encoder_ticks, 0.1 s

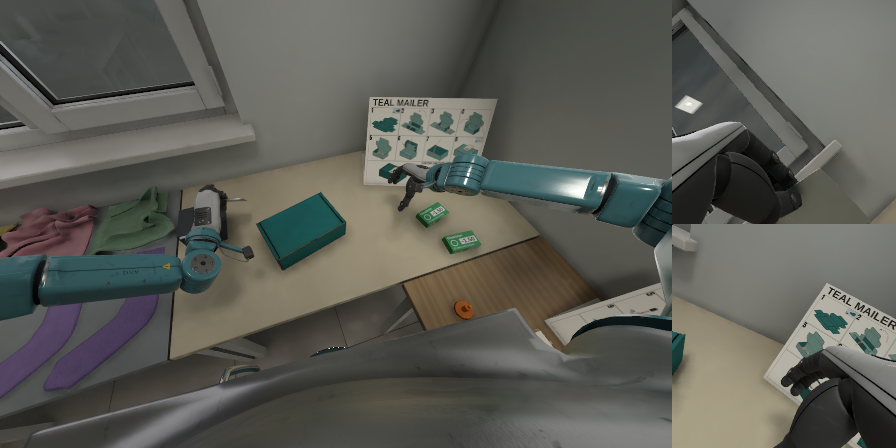R joints 60 66 -81 106 35 -37 75, 513 -289 150, 10 28 -95, 99 -10 8, 84, tips 15 -3 125, 22 97 125, 4 96 125. L joints 75 40 -121 105 -36 -81 126, 558 190 193, 79 0 -61, -61 0 -79, 0, tips 15 -40 123, 21 -50 125, 5 -52 124. Torso joints 378. Base. Head -13 56. Camera 117 -18 643, 55 -12 -83, -22 -98 0
2733,2794,1125,3256,2452,1623,2896,84,15,-3,125,22,97,125,4,96,125,2907,2507,667,3247,1634,1129,3482,0,15,-40,123,21,-50,125,5,-52,124,378,0,0,2048,1905,2681

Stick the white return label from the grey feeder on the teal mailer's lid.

2733,2793,1127,3262,2447,1615,2901,84,15,-3,124,21,97,125,4,96,125,2906,2513,666,3249,1630,1129,3485,0,17,-51,119,19,-39,121,5,-49,122,378,10,-26,2025,1904,2681
